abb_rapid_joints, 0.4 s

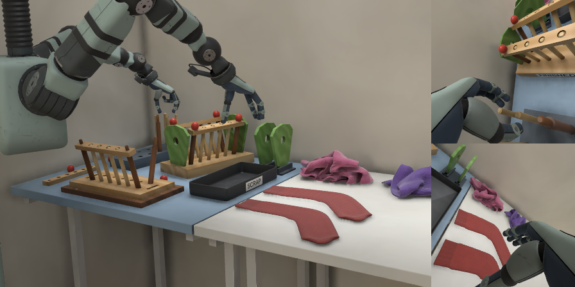R joints 150 34 28 110 38 -4 -23, 542 -237 254, 0 0 -100, 100 1 0, 81, tips 13 -10 103, 18 89 104, 3 90 105, -11 90 102. L joints 120 36 0 52 -17 -40 -43, 639 448 178, 0 0 -100, -94 35 0, 37, tips 12 -15 104, 20 -64 105, 5 -65 105, -8 -34 55. Torso joints 724. Base. Camera -267 -1603 531, 46 86 -21, 88 -48 -4
T_ROB_R: MoveAbsJ [150.5,33.5,27.8,110.4,38.2,-3.7,-22.9], vmax, fine, tool0;
T_ROB_R: g_MoveTo 80.6;
T_ROB_R: Set_thumb [12.5,-10.4,103.3];
T_ROB_R: Set_index [17.7,89.0,104.3];
T_ROB_R: Set_middle [3.3,89.6,105.3];
T_ROB_R: Set_ring [-10.5,89.9,102.2];
T_ROB_L: MoveAbsJ [119.8,36.4,0.1,51.7,-17.0,-40.0,-43.2], vmax, fine, tool0;
T_ROB_L: g_MoveTo 36.9;
T_ROB_L: Set_thumb [12.2,-14.6,104.2];
T_ROB_L: Set_index [19.7,-63.8,105.3];
T_ROB_L: Set_middle [4.9,-64.6,104.8];
T_ROB_L: Set_ring [-8.1,-33.9,55.0];
Set_torso [723.7];
Set_base [0.0,0.0,0.0];

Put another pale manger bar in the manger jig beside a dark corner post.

T_ROB_R: MoveAbsJ [150.4,33.5,27.8,110.3,38.1,-3.7,-22.9], vmax, fine, tool0;
T_ROB_L: MoveAbsJ [117.3,36.9,1.3,50.6,-17.7,-39.1,-43.3], vmax, fine, tool0;
T_ROB_L: g_MoveTo 31.2;
T_ROB_L: Set_thumb [12.2,-18.6,104.1];
T_ROB_L: Set_index [19.8,-59.8,105.3];
T_ROB_L: Set_middle [4.9,-61.1,104.9];
T_ROB_L: Set_ring [-8.1,-34.0,54.8];
Set_base [-0.1,0.0,0.0];
